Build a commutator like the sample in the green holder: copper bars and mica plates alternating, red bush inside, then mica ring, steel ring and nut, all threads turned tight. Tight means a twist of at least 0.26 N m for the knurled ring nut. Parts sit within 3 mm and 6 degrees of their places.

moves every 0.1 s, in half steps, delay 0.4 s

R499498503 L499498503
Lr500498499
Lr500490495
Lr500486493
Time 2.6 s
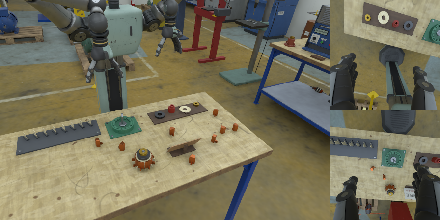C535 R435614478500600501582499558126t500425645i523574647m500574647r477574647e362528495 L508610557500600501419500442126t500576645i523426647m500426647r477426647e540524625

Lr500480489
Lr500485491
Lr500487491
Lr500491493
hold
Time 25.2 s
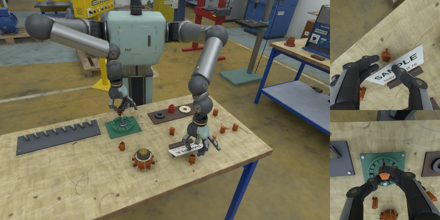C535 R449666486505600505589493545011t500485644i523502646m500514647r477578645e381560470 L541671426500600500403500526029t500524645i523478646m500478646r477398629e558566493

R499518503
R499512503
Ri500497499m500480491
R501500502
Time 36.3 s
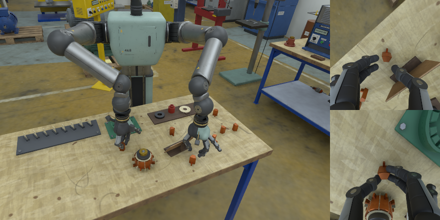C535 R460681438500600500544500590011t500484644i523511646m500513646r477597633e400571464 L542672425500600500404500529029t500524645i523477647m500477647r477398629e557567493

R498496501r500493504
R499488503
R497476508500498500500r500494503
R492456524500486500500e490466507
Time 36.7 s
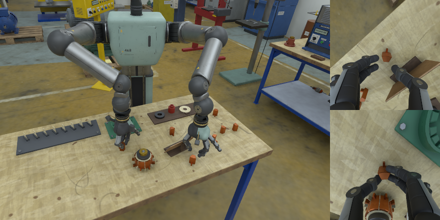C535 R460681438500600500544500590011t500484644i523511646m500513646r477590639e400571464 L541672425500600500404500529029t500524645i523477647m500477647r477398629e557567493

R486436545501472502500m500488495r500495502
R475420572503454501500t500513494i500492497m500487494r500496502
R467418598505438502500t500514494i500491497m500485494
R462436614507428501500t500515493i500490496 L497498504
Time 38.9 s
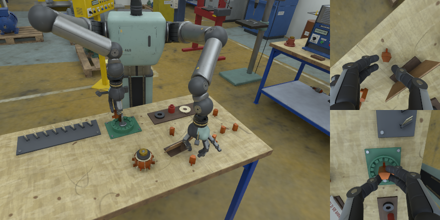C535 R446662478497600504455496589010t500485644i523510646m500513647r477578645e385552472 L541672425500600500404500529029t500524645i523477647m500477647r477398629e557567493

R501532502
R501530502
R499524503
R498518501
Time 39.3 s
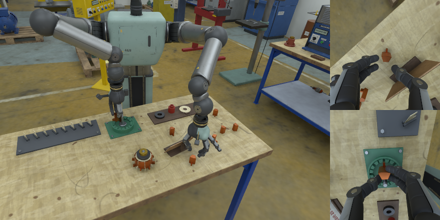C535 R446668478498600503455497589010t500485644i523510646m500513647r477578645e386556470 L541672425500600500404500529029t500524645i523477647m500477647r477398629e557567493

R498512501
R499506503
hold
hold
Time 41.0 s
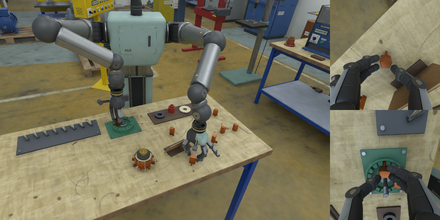C535 R447671478498600503455497589022t500479645i523517646m500519647r477581644e386558469 L541680425500600500405500531023t500521645i523481647m500481647r477398629e556572491

R468430438502448499500r500505496 Lt500501500i500506500m500505500
R459454415502428499500 Lt500501500i500506500m500500499
R453476403502418499500e477486518 Li500507499m500500499
R453492403501416497500e487492511 Li500507499
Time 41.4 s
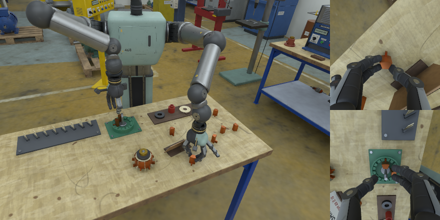C535 R444652474498600502444497583030t500475645i523523646m500523646r477600631e379546476 L541680426500600500405500531014t500517645i523485647m500486647r477398629e556572491

R452500401499412498500e495498504 Li500507499
R449504398499408498500e507502497 Lt500495498i500504498m500503499r500501501
R449508398499410498500e510512489 Lt500488496i500508496m500508498r500505504
R453516403497414499500e504540476 Lt500482493i500511494m500512496r500506505
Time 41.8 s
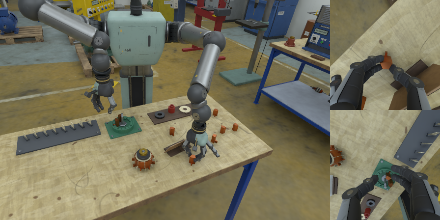C535 R435646454499600502408498539030t500476645i523522646m500523646r477602630e373543481 L541680425500600500405500531016t500519646i523490647m500486646r477398629e556572491

R460522417497426499500e501556470 Lt500486494i500508496m500510496r500506505
R469522441497446499500e504544476 Lt500489496i500505498r500506505
R481516465498466501500e510524484 Lt500490496i500502499m500511496r500506505
R494506487498484501500 Lr500507505
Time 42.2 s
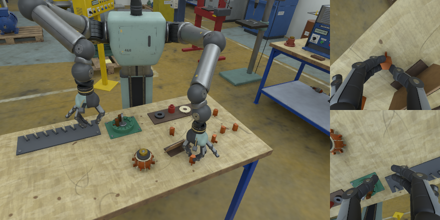C535 R424648431500600501404500474030t500476645i523522646m500523646r477602630e373546479 L541680426500600500405500531013t500516645i523494645m500486647r477401632e556572491

Lm500512495r500507504
Lr500506504
R501498502 Lr500506504
Lr500507504
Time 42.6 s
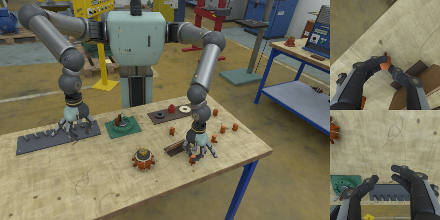C535 R419652422500600500415500448030t500476645i523522646m500523646r477602630e374552476 L541680425500600500405500531012t500515645i523496645m500485647r477408638e556572491

Lr500503502
hold
Li500502500r500501500
R502498504 Lr500499499
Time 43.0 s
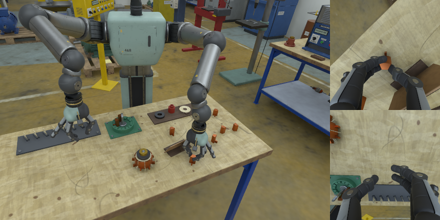C535 R419652421500600500415500448030t500476645i523522646m500523646r477602630e374552476 L541680425500600500405500531012t500515645i523496645m500486646r477416643e556572491

hold
R502498504 Lr500502501
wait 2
L502490504
L502476504
L499454503
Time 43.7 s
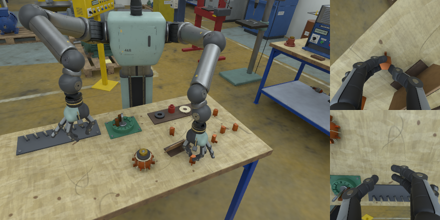C535 R420652422500600500415500448030t500476645i523522646m500523646r477602630e374552476 L541680425500600500405500531012t500515645i523495645m500486646r477418644e556572491

L499434503
L499418503t500488495m500514494r500501500
L496414506t500487494i500504498m500516493
L486420511500498500500t500485493i500505497m500517492r500501500
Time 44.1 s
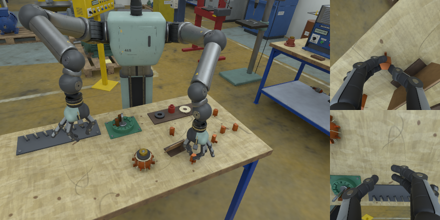C535 R420652422500600500415500448030t500476645i523522646m500523646r477602630e374552476 L541675426500600500405500531012t500515645i523495646m500485646r477419644e557569492

L472436520500494500500i500505498r500502501
L446458535502486499500t500485493m500518492
L422476549502480499500
L399490562502476499500
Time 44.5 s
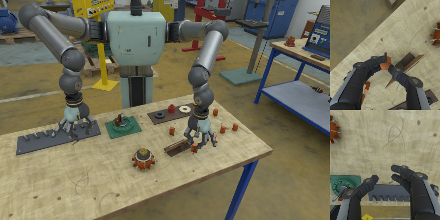C535 R420652422500600500415500448030t500476645i523522646m500523646r477602630e374552476 L539658426500600500405500531012t500515644i523496645m500486646r477421644e558559496

L386496568502474499500
L384498572502472499500
L382498573502472499500
L380498574502472499500
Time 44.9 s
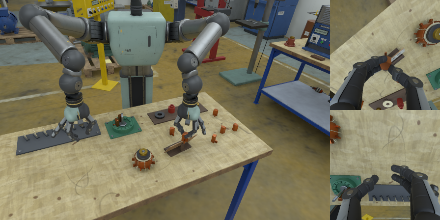C535 R420652422500600500415500448030t500476645i523522646m500523646r477602630e374552476 L523652436501600500402501517012t500515644i523496645m500486646r477422645e557554497

L381498571499472498500e435490480
L384498572499470498500e423482484
L384500572502470499500e418496482
L384510572502472499500e414514479
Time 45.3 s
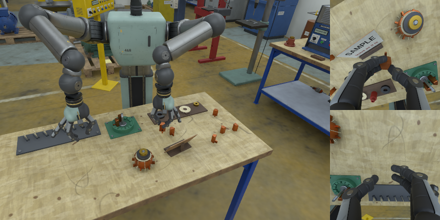C535 R420652422500600500415500448030t500476645i523522646m500523646r477602630e374552476 L497652451503600501400503497012t500515644i523496645m500486646r477422645e550555494

L387520570502474499500
L405528561500476500500
L428532548500480500500
L451526532500488500500
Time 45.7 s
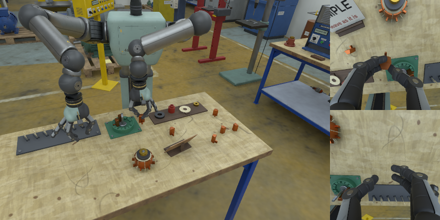C535 R419652422500600500415500448030t500476645i523522646m500523646r477602630e374552476 L472653465504600502403505475012t500515644i523496645m500486646r477422645e532554490

L474516519500494500500i500503499m500519492
L490506511
hold
R502498504
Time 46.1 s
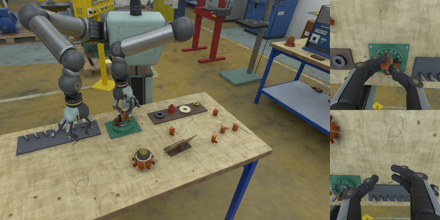C535 R419652422500600500415500448030t500476645i523522646m500523646r477602630e374552475 L455660475505600502408506462012t500515644i523496645m500486646r477422645e518560487

hold
hold
hold
hold
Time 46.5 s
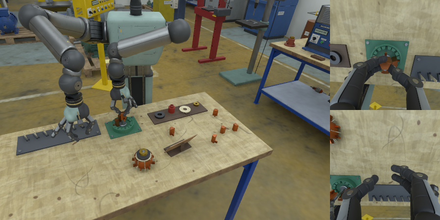C535 R420652422500600500415500448030t500476645i523522646m500523646r477602630e374552475 L453661477505600503408506461012t500515644i523496646m500486646r477422645e516561487

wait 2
Lt500485494m500520491
L501498502
L502500499496500497500
L505504496496500495500
L503510496496502495500
L502518499496502497500
L503524501
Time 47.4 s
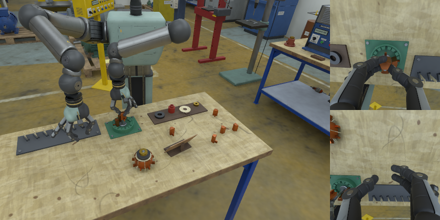C535 R420652422500600500415500448030t500476645i523522646m500523646r477602630e374552475 L453661476506600502408506461012t500515644i523496646m500486646r477422645e516561487

L504528503
L504532503
L501532502
L499526503
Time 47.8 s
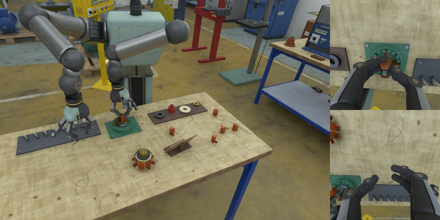C535 R419652422500600500415500448030t500476645i523522646m500523646r477602630e374552475 L453665475508600500408507461012t500515644i523496646m500486646r477422645e513562486

L502520504
L502510504i500502499m500520490
L503504501
hold
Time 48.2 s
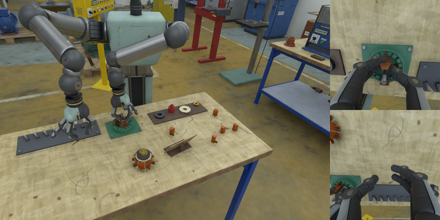C535 R420652422500600500415500448030t500476645i523522646m500523646r477602630e374552475 L454672475508600500408507461012t500515644i523496646m500486646r477422645e512567485

L502500504
L502498504
hold
hold
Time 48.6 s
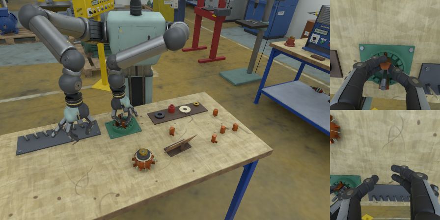C535 R419652422500600500415500448030t500476645i523522646m500523646r477602630e374552475 L454674475508600500408507461011t500515644i523495646m500486646r477422645e512568485

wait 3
L504498503
hold
hold
L503500501t500489495i500502500m500516493
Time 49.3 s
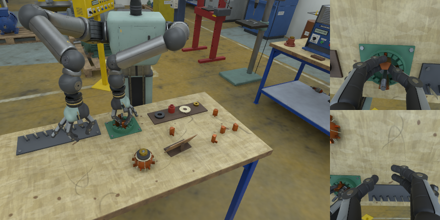C535 R419652422500600500415500448030t500476645i523522646m500523646r477602630e374552475 L454674475508600500408507461011t500515644i523495646m500486646r477422645e512568485

Lt500496499i500501500m500506498
Lt500501500i500499500m500499500
hold
Lt500501500i500499500
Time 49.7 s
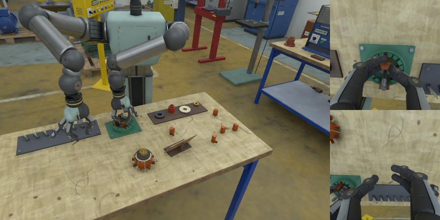C535 R419652422500600500415500448030t500476645i523522646m500523646r477602630e374552475 L454674475508600500408507461012t500515644i523495646m500486646r477422645e512568485

L501496502i500498500m500500499
L502480504t500503500i500496500m500498500
L504462503t500507500i500489500m500493500r500492496
L508440503500496500500t500510499i500482500m500491500r500486492
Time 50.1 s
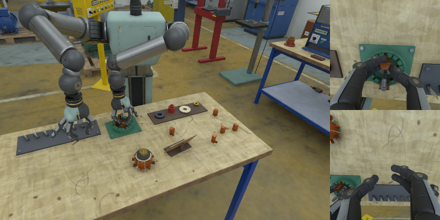C535 R419652422500600500415500448030t500476645i523522646m500523646r477602630e374552475 L454675475508600500408507461016t500517645i523495646m500483647r477422645e512568485

L517428503500492500500t500507500i500486501m500494500r500485491e516440515
L542436504498482501500t500502500i500492501m500498500r500487491e537436517
L569456504498470501500m500502500r500488491e566460512
L598476501496454502500r500491493e597486508
